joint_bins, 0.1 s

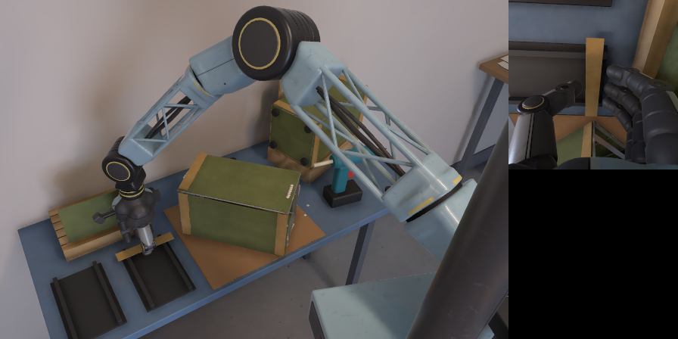R joints -30 62 24 84 -34 41 49, 590 545 43, 0 0 -100, 94 34 0, 35, tips 0 -30 176, 30 29 178, 0 29 178, -30 28 178. Torso joints 571. Base. Camera -243 426 986, 74 -16 -65, -19 -98 3

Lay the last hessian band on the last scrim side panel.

128 129 128 127 128 127 128 55 128 131 128 128 126 128 128 126 128 128 126 128 128 128 128 128
